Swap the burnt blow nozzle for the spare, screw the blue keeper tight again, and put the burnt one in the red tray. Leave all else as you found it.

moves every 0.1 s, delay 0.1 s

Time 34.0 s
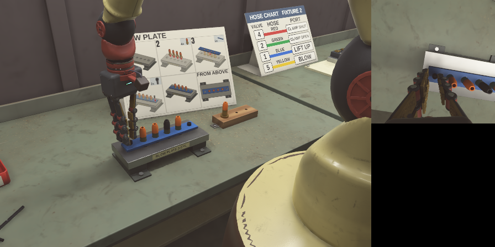C530 R465610429500600500583500556019e513461378

R501498499500561501500
R501498499500560500500
R501499499500560500500
R501498499500561501500
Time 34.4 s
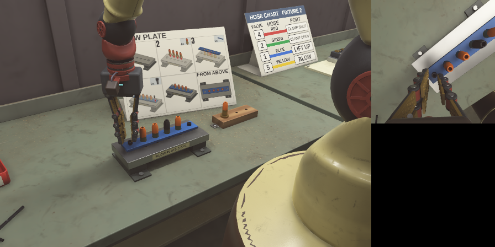C530 R465610429500600500597500475019e512461378

R501499499500561501500
R501498499500560501500
R501498499500560500500
R500498499500561500500
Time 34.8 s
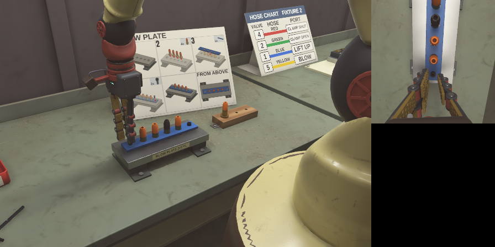C530 R465609429500600500545500411019e512461378

R500499499500561501500
R500499499500560501500
R502499500500551501500
R504500502500536500500
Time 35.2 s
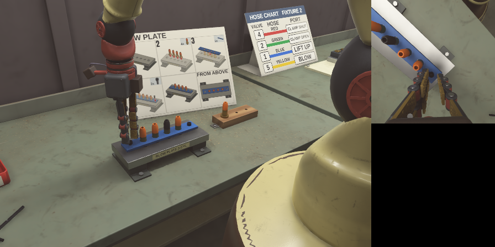C530 R465610429500600500466500406019e512461378

R504504502500523500500
R503507501500515500500
R501507500500509500500
R501502499500504500500
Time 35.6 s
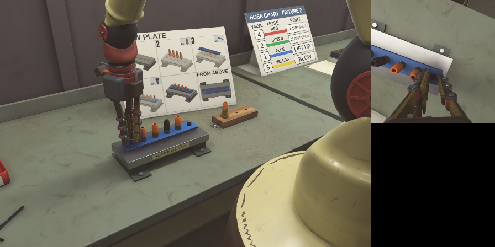C530 R466612430500600500443500418019e512463380

R501499499
hold
hold
R501498500500500500481
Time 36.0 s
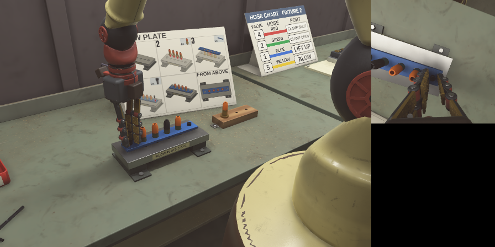C530 R466613429500600500443500418019e512463380

hold
hold
R501499499
hold
hold
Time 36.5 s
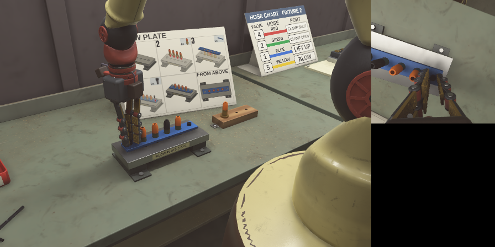C530 R465613430500600500442500418011e512463380

hold
hold
hold
hold
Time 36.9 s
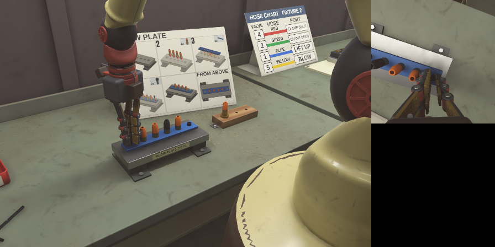C530 R465613430500600500442500418010e512463380

R501498499500487500500
R501498499500465500500
R501498499500448500500
R502498500500442500500
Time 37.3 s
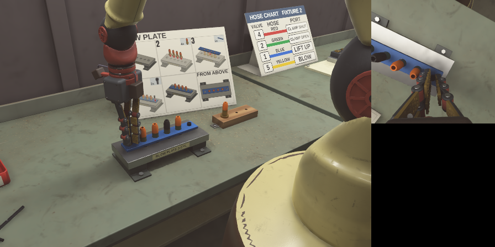C530 R466613429500600500470500405009e512463380

R501498500500441500500
R501498500500441500500
R501498500500441500500
R501498500500441500500
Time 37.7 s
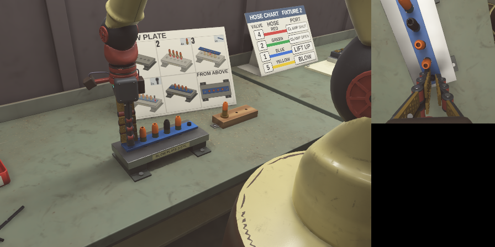C530 R466613429500600500550500414009e512462380

R501498500501440500500
R501498500501440500500
R501498500500440500500
R500498500500441499500
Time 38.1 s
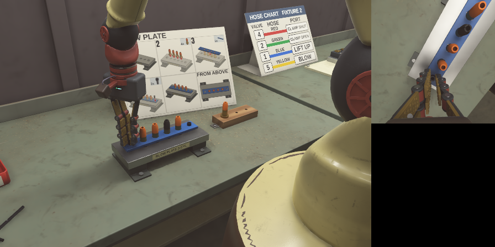C530 R466612430500600500598500480009e512462380

R500498500501441499500
R500498500501441500500
R500498500500440500500
R500498499500440500500
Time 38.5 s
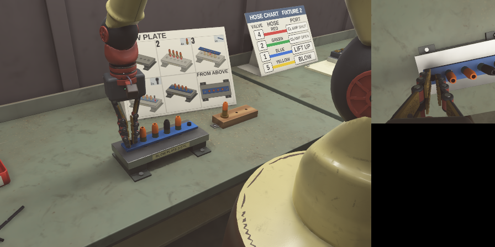C530 R466612430500600500581500559009e512462380

R500498499500441500500
R500498499500441500500
R500498499500441500500
R500498499501440500500
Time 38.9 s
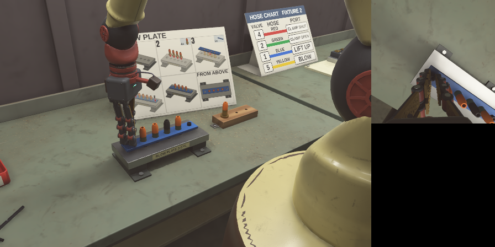C530 R466612430500600499510501599009e512462380

R500498499501440500500
R500498499501441500500
R501498498500441500500
R501498498500441500500
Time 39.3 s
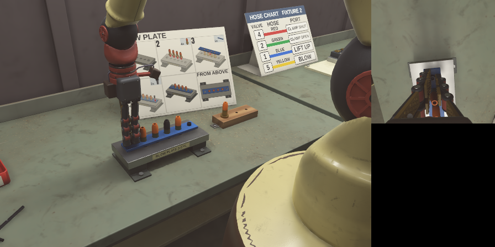C530 R465612430500600500433500574009e511462380

R501498498500440499500
R501498499501440499500
R501498499500441500500
R501498499500441500500
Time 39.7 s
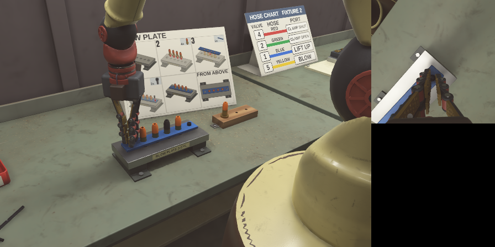C530 R465612430500600500400500499009e511462380

R501499499500453500500
R501499499500475500500
hold
hold
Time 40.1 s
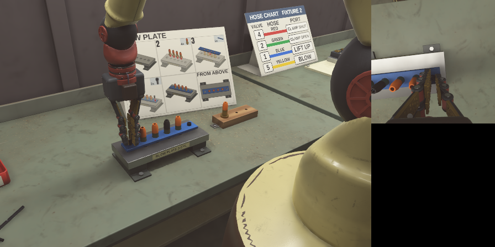C530 R465612430500600500414500449009e511462380

hold
R501499499500500500514
R501499499500500500510
hold
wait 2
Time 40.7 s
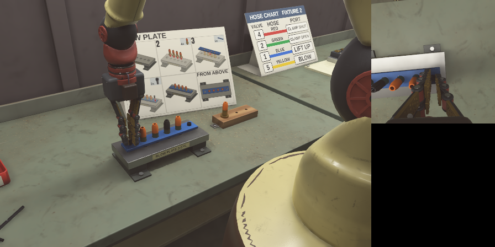C530 R465612430500600500414500449010e511462380

hold
hold
hold
R501495500500508500500
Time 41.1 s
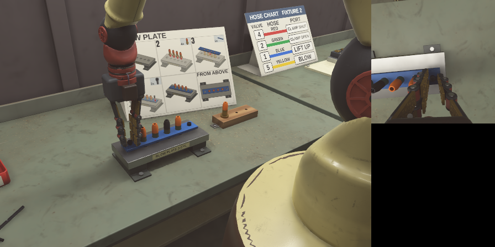C530 R465613429500600500414500449019e511462380

R501490500500522500500
R500489499500533501500
R499492497500537501500
R498496497500542500500
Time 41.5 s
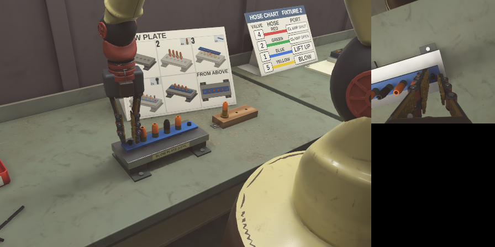C530 R465610429500600500402500479020e512460379

R498498499500551500500
R500499500500558500500
R501499500500560500500
R502498499500560500500
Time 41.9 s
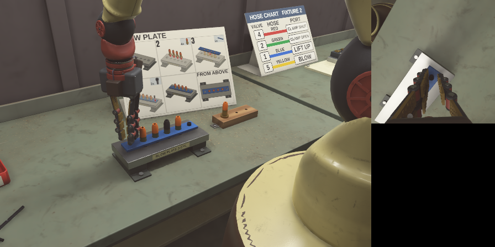C530 R464609429500600500413500550019e512460379

R501498499500560501500
R501498499500561501500
R501498500500561501500
R502499500500561500500
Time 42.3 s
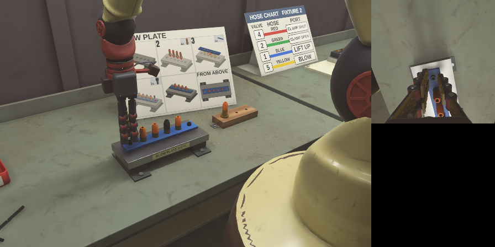C530 R465609429500600500480500598019e512460379

R502499500500560500500
R501498499499560500500
R501498499500561501500
R501498499500561501500
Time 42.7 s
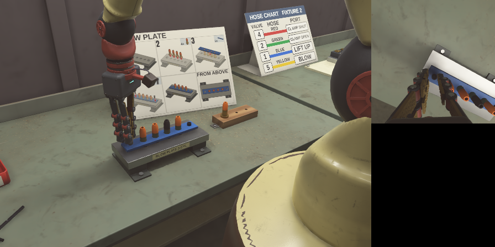C530 R465609429500600500561500579019e512460379

R501499499500560501500
R501498499500560500500
R501498499500561500500
R501498499500561501500
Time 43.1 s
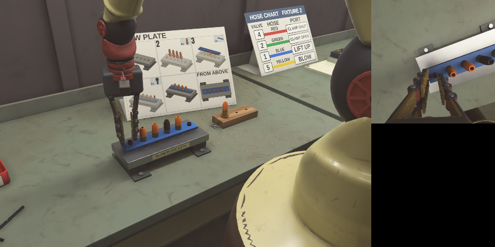C530 R465609429500600500600500507019e512460379

R501498499500560501500
R501499499500560501500
R500498500500561500500
R500499499500561500500
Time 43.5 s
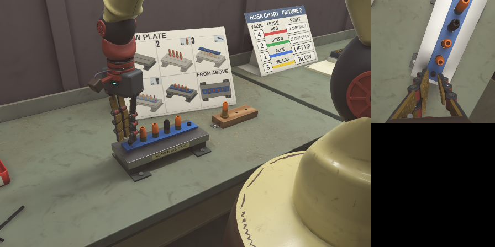C530 R465609429500600500571500429019e512460379

R500498499500560501500
R501499499500560501500
R501498500500561501500
R502499500500552500500
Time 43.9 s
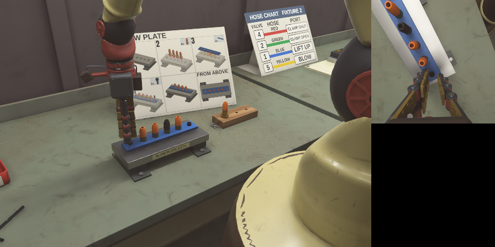C530 R465609429500600500493500400019e512460379

R503500501500536500500
R503503502500522500500
R502507501500515500500
R502507500500509500500
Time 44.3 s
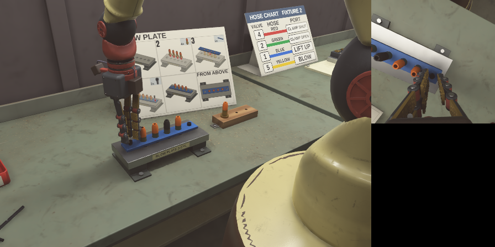C530 R465610430500600500447500415019e511461380

hold
hold
R501498499
hold
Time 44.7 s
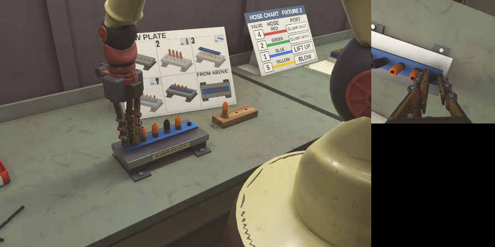C530 R466612430500600500443500418020e511462380

hold
R501499499500501500480
hold
R501498499
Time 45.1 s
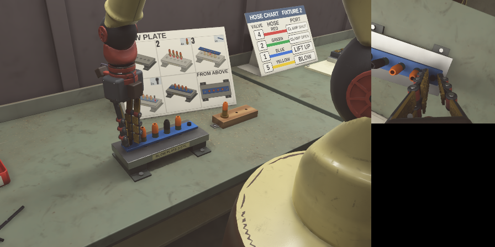C530 R466612429501600500442500418020e511462380

hold
hold
hold
hold
